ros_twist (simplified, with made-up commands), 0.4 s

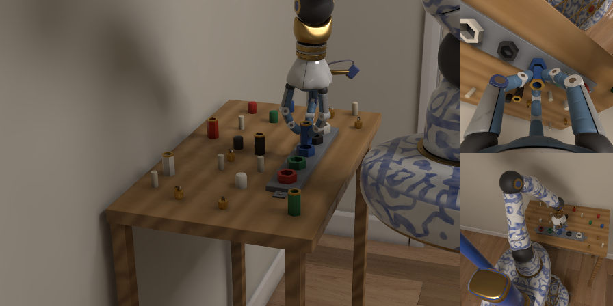R 376 -109 71, 5 -1 -100, -1 100 -1, 16, tips 0 -14 146, 14 9 146, -15 8 146. Base. Camera -12 1306 625, 34 -86 -38, -93 -35 -3

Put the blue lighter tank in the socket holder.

twist: {linear: {x: 0.001, y: 0.001, z: -0.025}, angular: {x: -0.03, y: 0.01, z: 0.00}}
gripper: {position: 0.002}
thumb: {thumb_x: 0.000, thumb_y: 0.000, thumb_z: 0.000}
index: {index_x: 0.000, index_y: 0.000, index_z: 0.000}
middle: {middle_x: 0.000, middle_y: 0.000, middle_z: 0.000}
cmd_vel: {linear: {x: 0.000, y: 0.000}, angular: {z: 0.000}}
